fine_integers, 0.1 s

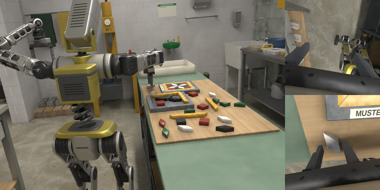R 600 -273 907, 0 0 -100, -95 -32 0, 47. L 281 339 1179, 0 0 -100, 0 -100 0, 110. Base. Camera -1105 -437 1368, 94 13 -31, 11 -99 -8
59954,-27320,90739,25553,-18248,-20,4682,28113,33930,117906,-31415,-1,-29,11000,0,0,0

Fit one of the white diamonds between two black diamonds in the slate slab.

59954,-27319,90039,25547,-18252,-5,4682,28082,33911,117900,-31415,-2,-32,11000,-2,3,1
